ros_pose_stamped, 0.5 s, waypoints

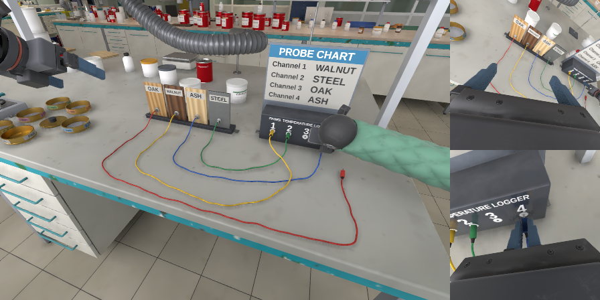R 834 -101 954, 76 -3 -64, -4 -100 0, 11. L 511 507 1214, 81 2 -59, 18 -96 22, 110. Camera 142 30 1376, 77 25 -59, 31 -95 0
right_pose: {position: {x: 0.8338, y: -0.1009, z: 0.9541}, orientation: {x: 0.907, y: -0.018, z: 0.421, w: 0.008}}
right_gripper: {position: 0.0115}
left_pose: {position: {x: 0.5108, y: 0.5075, z: 1.2137}, orientation: {x: 0.882, y: 0.129, z: 0.451, w: 0.056}}
left_gripper: {position: 0.1100}

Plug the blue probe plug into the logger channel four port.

right_pose: {position: {x: 0.8446, y: -0.1015, z: 0.9549}, orientation: {x: 0.906, y: -0.017, z: 0.423, w: 0.007}}
right_gripper: {position: 0.0003}
left_pose: {position: {x: 0.5107, y: 0.5076, z: 1.2137}, orientation: {x: 0.882, y: 0.129, z: 0.450, w: 0.057}}
